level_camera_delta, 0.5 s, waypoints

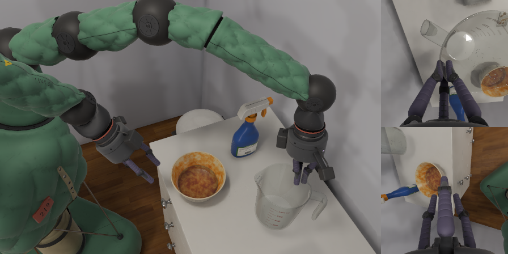R -102 719 428, 54 83 -13, -61 28 -74, 45. L 270 708 402, 8 97 -23, -79 -8 -61, 7. Camera 880, 0 78 62, 100 -1 0

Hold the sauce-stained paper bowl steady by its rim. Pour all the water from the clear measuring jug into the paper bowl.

R499499501 L513552515501479503493
